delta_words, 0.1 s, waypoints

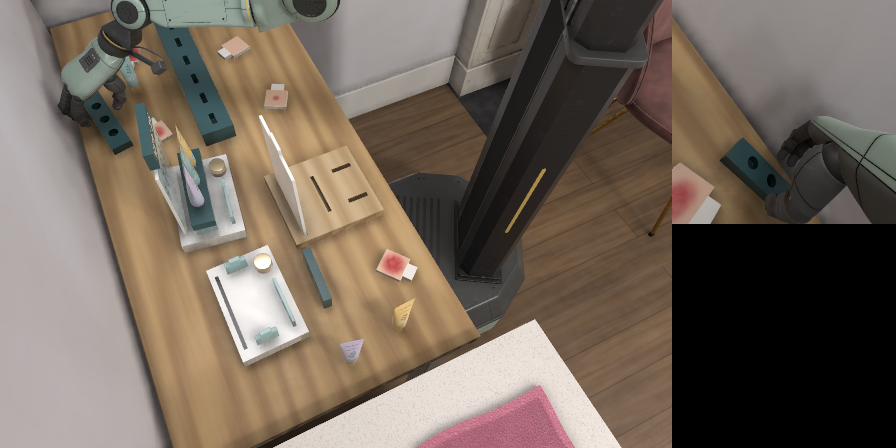R -507 883 769, -21 97 12, -80 -10 -60, 53, tips 20 20 149, 31 92 150, 8 92 150, -13 48 80. Base. Camera 934, 0 88 48, 100 0 0

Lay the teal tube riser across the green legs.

R left 1 down 23 open 1t500500500r500500499 B501500500
